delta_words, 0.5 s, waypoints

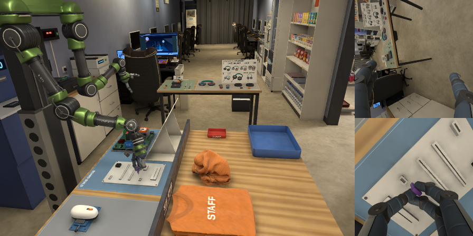R -242 739 1062, -15 99 3, -66 -12 74, 0, tips 0 -4 142, 12 10 147, -12 -5 141. L -389 501 1952, 44 62 65, -35 78 -51, 126, tips 0 75 145, 12 -74 147, -12 -74 147. Base. Camera 1624, -2 39 92, 100 5 0

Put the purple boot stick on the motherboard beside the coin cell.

R left 110 up 14 away 182 tipaway 1 tipleft 1t500533475i500461474m500481486 L left 1 tipaway 0 B500500500
